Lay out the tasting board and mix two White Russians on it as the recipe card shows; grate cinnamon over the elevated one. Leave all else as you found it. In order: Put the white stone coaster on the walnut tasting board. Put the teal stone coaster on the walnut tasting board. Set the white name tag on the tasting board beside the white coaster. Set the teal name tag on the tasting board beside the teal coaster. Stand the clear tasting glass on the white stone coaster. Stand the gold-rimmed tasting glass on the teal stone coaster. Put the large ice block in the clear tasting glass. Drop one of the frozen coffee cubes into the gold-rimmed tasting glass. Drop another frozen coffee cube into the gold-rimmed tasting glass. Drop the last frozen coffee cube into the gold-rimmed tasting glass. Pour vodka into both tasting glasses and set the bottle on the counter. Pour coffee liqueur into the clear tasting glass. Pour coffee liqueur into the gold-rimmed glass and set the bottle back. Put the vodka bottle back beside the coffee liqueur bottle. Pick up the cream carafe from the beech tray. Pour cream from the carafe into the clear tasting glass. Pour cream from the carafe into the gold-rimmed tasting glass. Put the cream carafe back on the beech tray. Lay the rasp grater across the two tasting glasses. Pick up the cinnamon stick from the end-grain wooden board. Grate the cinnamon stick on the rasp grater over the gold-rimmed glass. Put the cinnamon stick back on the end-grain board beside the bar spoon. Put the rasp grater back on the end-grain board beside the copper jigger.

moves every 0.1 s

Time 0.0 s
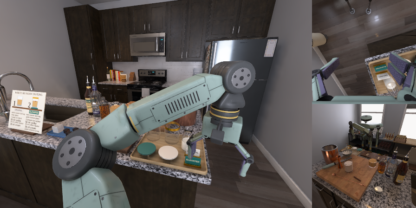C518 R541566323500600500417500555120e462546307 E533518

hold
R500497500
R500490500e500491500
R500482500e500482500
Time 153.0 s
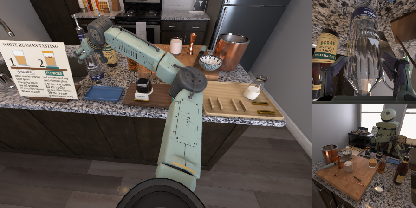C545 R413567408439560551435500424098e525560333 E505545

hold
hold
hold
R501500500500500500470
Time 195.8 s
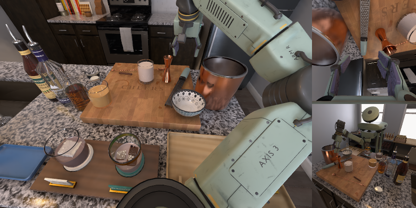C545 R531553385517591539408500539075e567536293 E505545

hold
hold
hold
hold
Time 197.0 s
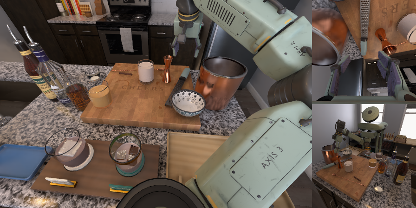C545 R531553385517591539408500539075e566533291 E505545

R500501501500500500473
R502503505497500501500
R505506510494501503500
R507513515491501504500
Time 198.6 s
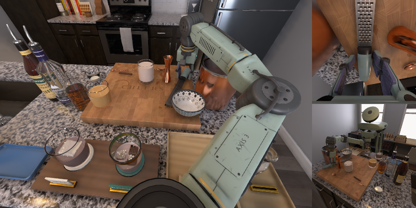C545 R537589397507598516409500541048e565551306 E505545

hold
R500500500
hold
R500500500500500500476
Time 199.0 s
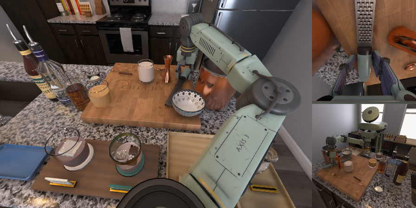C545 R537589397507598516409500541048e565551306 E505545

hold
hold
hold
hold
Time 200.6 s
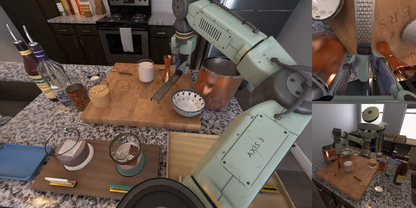C545 R529572384510598516415500552035e566541299 E505545

R478477454e507485478
R478479451e508487477
R477483452499497500500e507490480
R473487458499493500500e504492486
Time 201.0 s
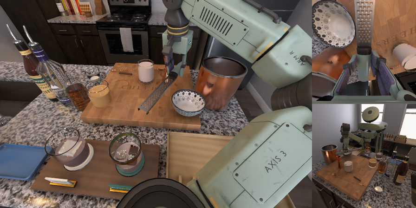C545 R519563364510598516414500551035e569535290 E505545

R462492471499485501500e497496501
R451495485499477501500e489499516
R444497493499472500500e482500526
R444499495499471500500e480502529
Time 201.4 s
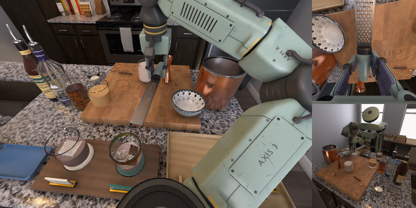C545 R498560355504598518402501519035e565533294 E505545

R444499494500471501500e479502528
R444500491500471501500e477502527
R446500486500471500500e477502525
R446500481500471500500e475502525
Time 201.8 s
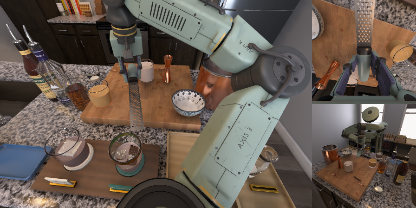C545 R477560352497598518402501482035e555534306 E505545

R449500476500472501500e477502522
R451500471500472501500
R454500467500472501500
R458501464500473501500
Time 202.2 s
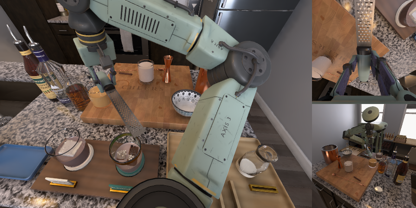C545 R456561340490598515417501444035e545535315 E505545

R462501460500473501500e476501514
R465501456500473500500e476500513
R470501453499473500500e476501512
R474502451499473500500e476502512
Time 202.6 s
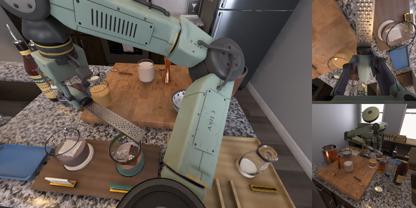C545 R442561322485598511446501416035e534535321 E505545

R479503448499473500500e477503511
R483504448499475501500e478503510
R488509451499477501500
R493513458499480500500
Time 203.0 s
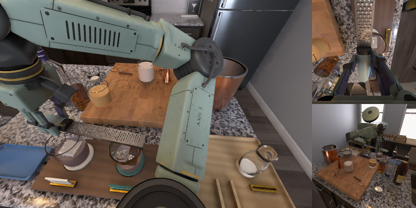C545 R434564298481598503483500401035e525536325 E505545

R497515474500487500500
R499512489
R500508498499499500500
R500505500
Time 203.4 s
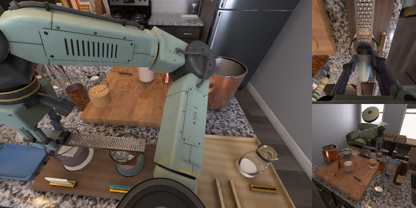C545 R433569293481598501492500400035e522539327 E505545

R500503501
hold
hold
hold
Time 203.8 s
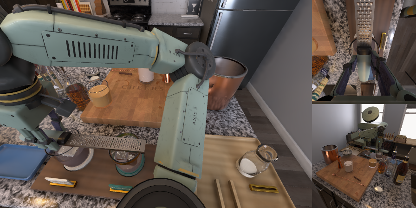C545 R433569293481598501491500400035e522539327 E505545

R500500500500500500511
hold
hold
hold
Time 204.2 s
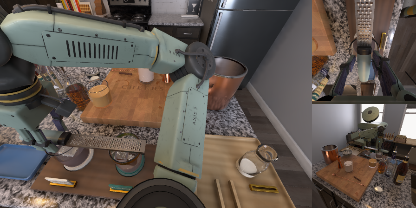C545 R433569293481598501492500400046e522540327 E505545

hold
hold
R500499500
R500498500
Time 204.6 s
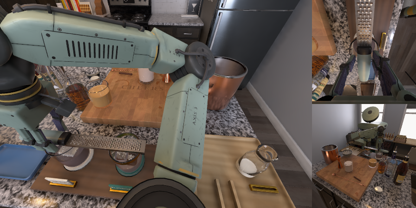C545 R433569293481598501491500400047e522539327 E505545

R500494500
R500487500
R502481505503500500500
R506477514508501499500
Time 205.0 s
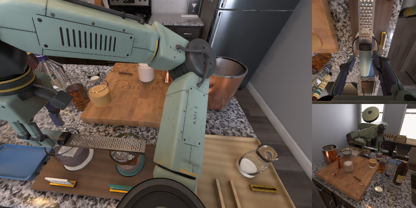C545 R434563295481598504491503400047e522537327 E505545

R511477527511501498500e510485489
R515481540512501497500
R518487550512502497500
R518492555511503497500
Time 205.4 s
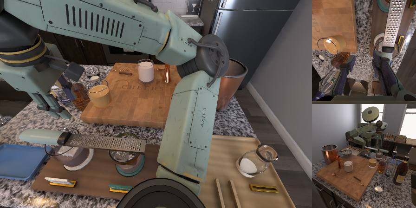C545 R439556310485597519490518402047e527534323 E505545

R516495557509504497500e515504497
R515497558508504496500e513504497
R514500558506504496500e510506499
R513502559505504497500e507508501
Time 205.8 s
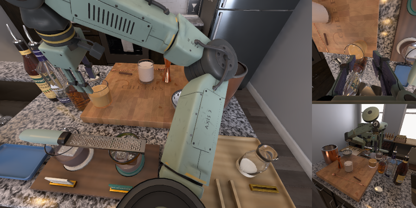C545 R446555336491595530486529405047e532536322 E505545

R513505560505504497500e505507502
R512507558504503497500e503507503
R511509559503503497500e500507504
R510511559502504498500e497508505
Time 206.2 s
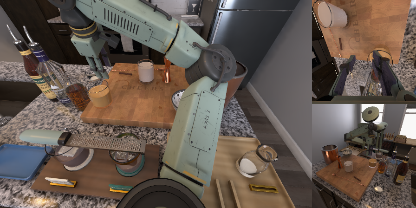C545 R451558360497594534482533407047e533539324 E505545

R509513557501504498500e494508506
R509515558500503498500e490509508
R509518555499502498500e488510509
R509523555497502498500e485512510
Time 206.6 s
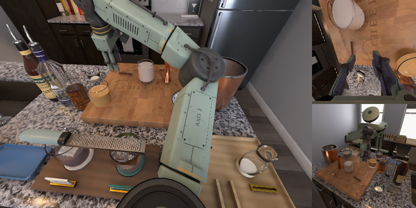C545 R455564384501595532479532407047e529543327 E505545

R508525550496502499500e483513511
R507527545495502500500e482515511
R505527537494501500500e481514510
R503527528493500500500e482513508
